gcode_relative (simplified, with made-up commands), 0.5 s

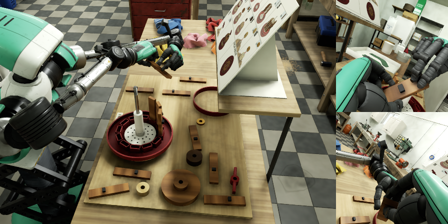R 485 183 255, 28 46 -84, 44 72 54, 7, tips 15 34 124, 24 55 126, 7 56 125, -10 40 60, -21 40 54. L 522 204 217, -57 -75 -33, -69 66 -32, 17, tips 15 -24 124, 15 -68 126, 6 -45 63, -10 -43 56, -22 -42 51. Base. Camera 652 -749 826, -8 75 -66, 99 10 -1

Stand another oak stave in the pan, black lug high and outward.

T1 G91 G1 X-1.5 Y-8.6 Z-2.9 A-1.9 B2.2 C2.6 S0.0
T1 M100 (ring) -0.4 1.3 -2.3
T1 M100 (little) -0.5 1.4 -2.0
T2 G91 G1 X12.1 Y47.4 Z7.2 A5.6 B-8.5 C-3.0 S25.0
T2 M100 (thumb) -0.1 4.3 0.1
T2 M100 (index) -0.1 -6.7 0.1
T2 M100 (middle) 0.0 0.5 5.7
T2 M100 (ring) 0.2 2.1 5.6
T2 M100 (little) 0.0 2.0 4.4
